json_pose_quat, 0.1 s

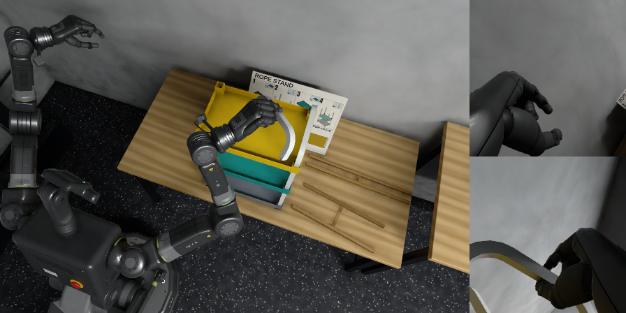R 578 -517 662, 52 -75 -41, 47 -15 87, 3, tips 15 34 124, 16 61 125, 7 45 63, -10 43 56, -22 41 51. L 691 124 595, 45 -47 -76, -61 46 -65, 12, tips 15 -27 125, 15 -66 125, 6 -43 74, -10 -41 66, -21 -39 60. Base. Camera 95 -575 1437, 38 14 -91, 34 -94 0
{"right": {"position": [0.578, -0.517, 0.662], "rotation": [0.535, 0.755, 0.370, 0.081], "gripper": 0.003, "thumb": [0.015, 0.034, 0.124], "index": [0.016, 0.061, 0.125], "middle": [0.007, 0.045, 0.063], "ring": [-0.010, 0.043, 0.056], "little": [-0.022, 0.041, 0.051]}, "left": {"position": [0.691, 0.124, 0.595], "rotation": [0.111, -0.401, 0.847, -0.330], "gripper": 0.012, "thumb": [0.015, -0.027, 0.125], "index": [0.015, -0.066, 0.125], "middle": [0.006, -0.043, 0.074], "ring": [-0.010, -0.041, 0.066], "little": [-0.021, -0.039, 0.060]}, "base": [0.000, 0.000, 0.000]}

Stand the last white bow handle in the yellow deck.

{"right": {"rotation": [0.534, 0.756, 0.370, 0.081], "gripper": 0.000, "thumb": [0.016, 0.045, 0.121], "index": [0.017, 0.051, 0.122], "little": [-0.021, 0.041, 0.051]}, "left": {"position": [0.691, 0.124, 0.594], "rotation": [0.111, -0.401, 0.848, -0.329], "gripper": 0.013, "index": [0.015, -0.065, 0.125]}, "base": [-0.015, 0.050, 0.000]}
